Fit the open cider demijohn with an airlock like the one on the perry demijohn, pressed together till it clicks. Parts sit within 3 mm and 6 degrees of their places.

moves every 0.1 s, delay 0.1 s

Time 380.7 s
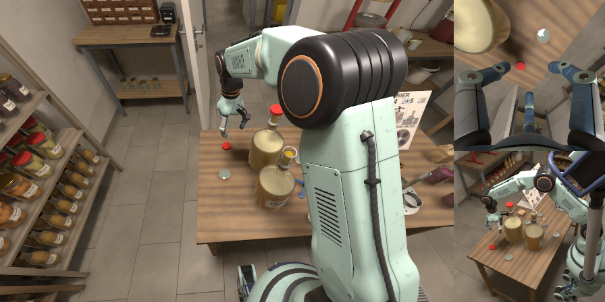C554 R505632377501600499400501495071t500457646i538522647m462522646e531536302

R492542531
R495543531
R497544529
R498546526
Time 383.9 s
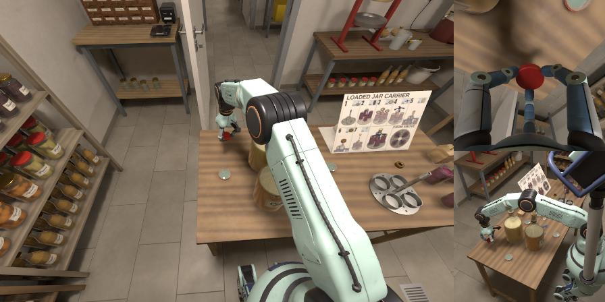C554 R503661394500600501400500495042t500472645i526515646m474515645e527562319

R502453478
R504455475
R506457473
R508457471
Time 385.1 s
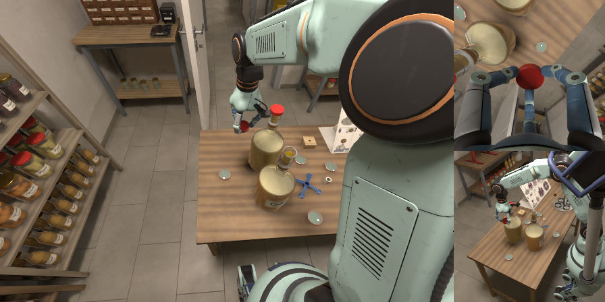C554 R519607356500600501400500495042t500472645i526515646m474515645e543515277

R529471470
R532473470
R534476470
R535480469
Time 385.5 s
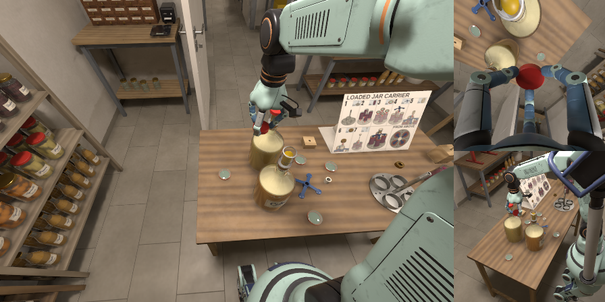C554 R533596343499600501400499495042t500472645i526515646m474515645e549508260

R535485469
R534490472
R527495479
R518499485
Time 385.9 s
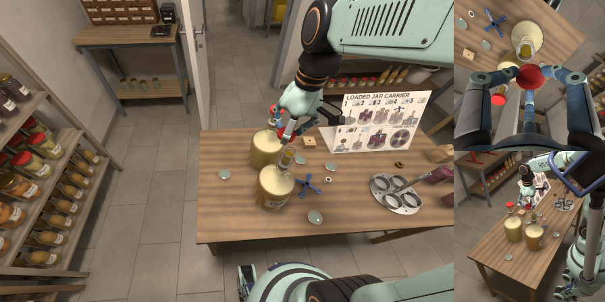C554 R547591330499600501400499495042t500472645i526515646m474515645e552506246

R509500493
hold
hold
hold
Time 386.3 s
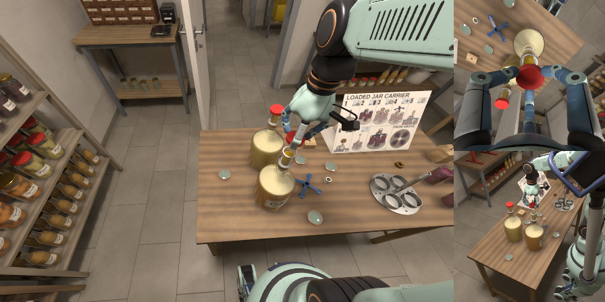C554 R549591328500600500400500495042t500472645i526515646m474515645e552506244

R501510500
R501520499501500499500
R501523499502500499500
R501523499502500499500
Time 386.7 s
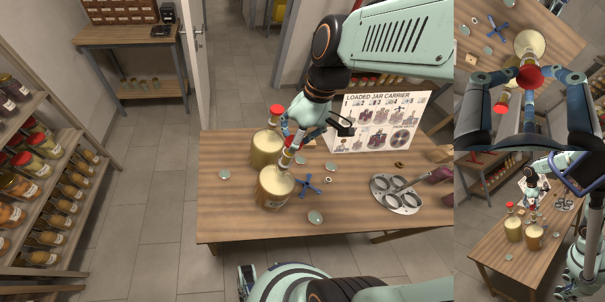C554 R549598328501600501400501495042t500472645i526515646m474515645e552506245

R501520500
R500516500
R500512500
R500510500
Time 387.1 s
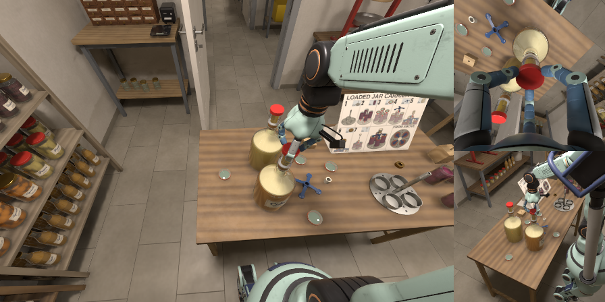C554 R549605328501600502400502495042t500472645i526515646m474515645e552506248

R500509500
R500509500
R500509500
hold
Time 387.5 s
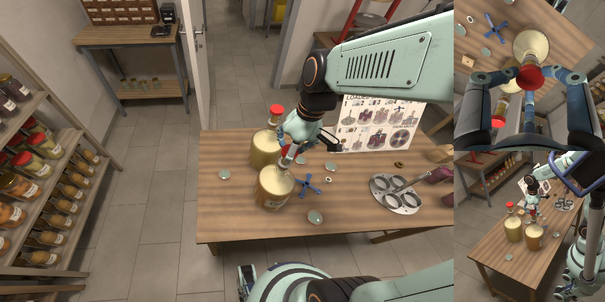C554 R550607328501600503400502495042t500472645i525515645m474515645e552506249

hold
R500503500t500515494i480488491m520488491
R500500500t500501500i499500500m501500500
Rt500498500i501501500m499501500
R500501500t500496500i503502500m497502500
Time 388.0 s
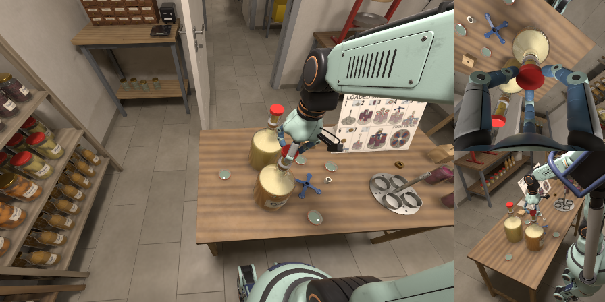C554 R550607328502600502400502495046t500471645i527517646m473516646e552506248

Rt500491500i507504500m493504500
Rt500489501i508504501m492504501
Rt500492501
R500497500m497501501
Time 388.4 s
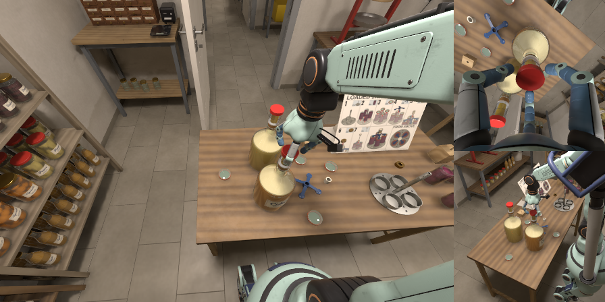C554 R550607328501600502400502495064t500460646i534520646m465520646e552506248

R500488500i501500500
R503480497
R510474489499500500500
R519475480
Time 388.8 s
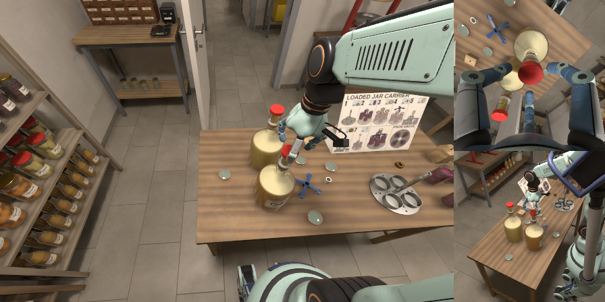C554 R551599326501600502400502495065t500459646i535520646m465520647e552506243

R528480471499500501500
R532487465
R533490464498500500500
R530493468498500500500
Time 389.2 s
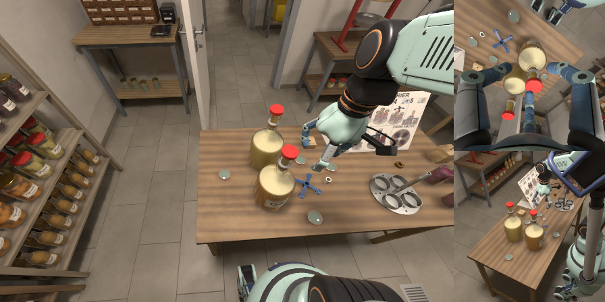C554 R564592311500600501400500495065t500459646i535520646m465520647e548506229

R522496477
R514498485
R507499493
hold
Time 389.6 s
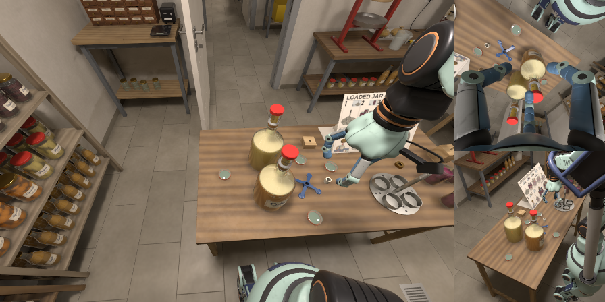C554 R571590304500600500400500495065t500459646i535520646m465520647e544506224

hold
hold
hold
hold
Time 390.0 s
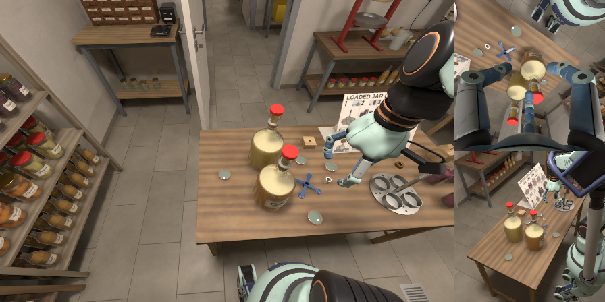C554 R571591304500600500400500495065t500459646i535520646m465520647e544506224

hold
hold
hold
hold
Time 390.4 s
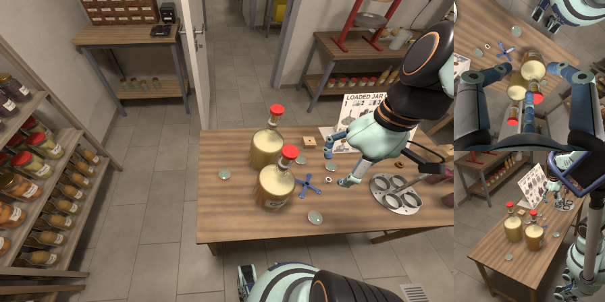C554 R571591304500600500400500495065t500459646i535520646m465520647e544506224

hold
